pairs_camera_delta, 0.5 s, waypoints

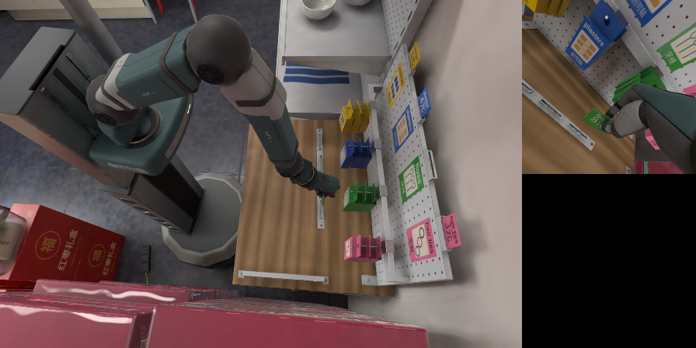R 201 67 877, 7 51 86, 99 4 -11, 0, tips 15 41 124, 17 55 125, 7 45 64. Base. Camera 981, -7 -41 -91

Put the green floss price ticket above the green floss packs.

position x=-10 y=-66 z=-171 rotation rx=+0.9 ry=+2.0 rz=+1.6 grip=+1 thumb thumb_x=+1 thumb_y=+6 thumb_z=-2 index index_x=+1 index_y=-6 index_z=-2 middle middle_x=+0 middle_y=+0 middle_z=+0 | base forward=+0 left=+0 turn_left=+0.0
